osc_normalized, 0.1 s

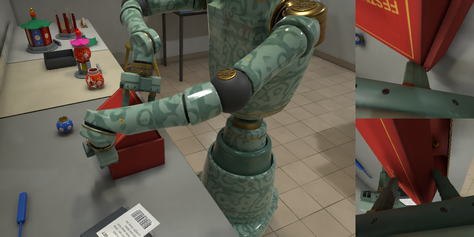R 499 97 158, 30 34 -89, -95 0 -32, 64. L 620 143 78, 0 -54 -84, -10 84 -54, 0. Base. Camera 663 776 599, -33 -76 -55, -92 40 0

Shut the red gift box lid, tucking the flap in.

[-0.012, 0.001, -0.032, -0.003, -0.049, -0.001, -0.16, 0.000, 0.000, 0.000, 0.000, 0.000, 0.000, 1.00, 0.000, 0.000, 0.000]
